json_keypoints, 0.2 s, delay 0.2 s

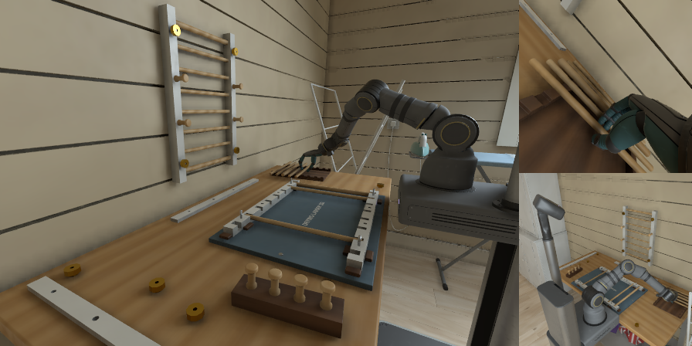R 579 -251 26, 26 2 -97, 97 5 26, 18, tips 12 25 104, 18 55 105, 4 55 105. Base. Camera 211 922 309, 45 -86 -24, -88 -47 0
{"arm": {"points": [548.1, -253.5, 142.2, 560.7, -252.5, 21.4, 596.9, -250.5, 31.0], "thumb": [12.3, 24.5, 104.5], "index": [17.7, 54.8, 105.3], "middle": [3.9, 54.5, 104.8]}, "base": [0.0, 0.0, 0.000]}

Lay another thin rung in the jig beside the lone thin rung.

{"arm": {"points": [548.1, -253.6, 142.3, 569.1, -252.0, 23.7, 588.4, -251.0, 28.8], "thumb": [12.9, 33.9, 103.9], "index": [17.8, 44.9, 104.7], "middle": [2.9, 47.1, 105.2]}, "base": [0.0, -0.1, 0.000]}
